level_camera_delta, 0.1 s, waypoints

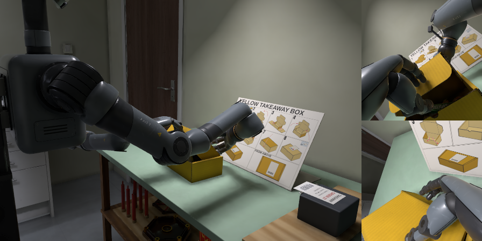R 112 344 1086, -93 27 25, 37 60 71, 85, tips 17 -4 124, 28 97 125, 6 98 125, -17 97 121. L -14 316 1010, 52 79 34, -65 62 -44, 38, tips 17 -19 124, 26 -72 124, 6 -75 124, -15 -75 121. Base. Camera 1261, 0 23 97, 100 -2 0

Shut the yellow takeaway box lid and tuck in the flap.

R500502498501500498501t499500500i500500500m500500500r500499500 L511513507507500491501t500501500i500497500m500499500r500500500 B500500500
